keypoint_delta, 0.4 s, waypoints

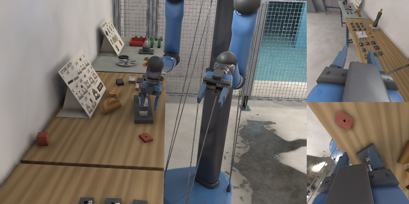R -2 671 1355, -11 99 -7, -94 -8 33, 62. L 207 430 926, -40 37 -84, -90 0 43, 62. Base. Camera 796, 1 43 90, 100 -3 0

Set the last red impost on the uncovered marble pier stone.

R485540432520498549513503466 L500500500 B500500500
